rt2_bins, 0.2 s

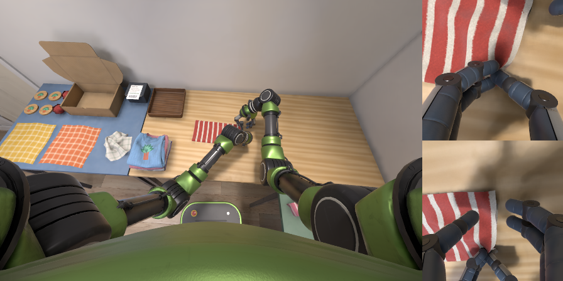R 600 -190 42, -3 5 -100, -13 -99 -4, 31, tips 0 -25 145, 12 23 146, -12 24 147. L 507 -154 25, 37 3 -93, 1 -100 -3, 0, tips 0 6 145, 12 -1 146, -12 -2 146. Base. Head 0 63. Camera 97 -1 829, 45 0 -89, 0 -100 0

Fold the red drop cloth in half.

0 127 128 121 128 128 128 191 128 128 128 128 128 128 128 128 128 128 128 128 128 128 128 255 128 128 128 128 128 128 128 128 128 128 128 128 128 128
